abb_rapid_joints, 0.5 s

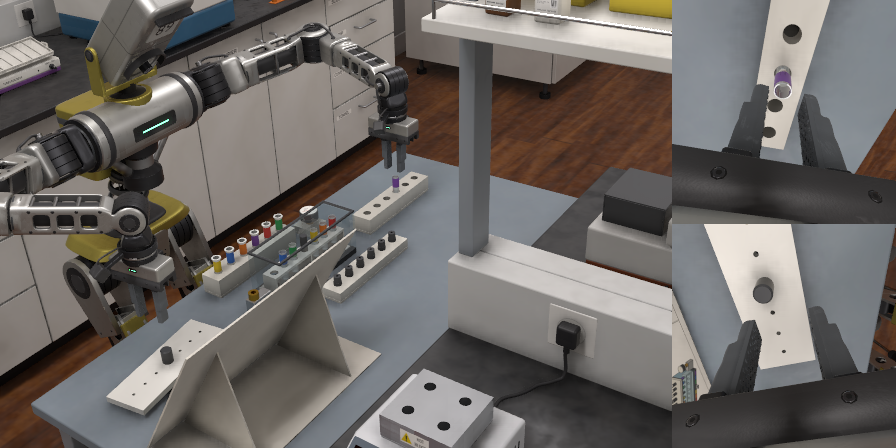R joints 119 68 -121 115 -82 83 -54, 386 -306 126, 0 0 -100, -99 -15 0, 40. L joints 112 73 -116 94 -84 85 -71, 426 428 112, 0 0 -100, -100 0 0, 26. Torso joints 412. Base. Camera 1506 -1112 1071, -55 66 -51, 79 60 -7
T_ROB_R: MoveAbsJ [118.9,67.8,-120.5,115.4,-81.8,82.6,-54.3], vmax, fine, tool0;
T_ROB_R: g_MoveTo 39.8;
T_ROB_L: MoveAbsJ [111.5,73.4,-115.6,93.8,-84.1,84.9,-71.2], vmax, fine, tool0;
T_ROB_L: g_MoveTo 25.7;
Set_torso [412.4];
Set_base [0.0,0.0,0.0];

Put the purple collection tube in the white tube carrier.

T_ROB_L: MoveAbsJ [110.8,73.4,-115.8,93.8,-84.6,84.0,-71.2], vmax, fine, tool0;
Set_base [0.2,0.0,0.0];
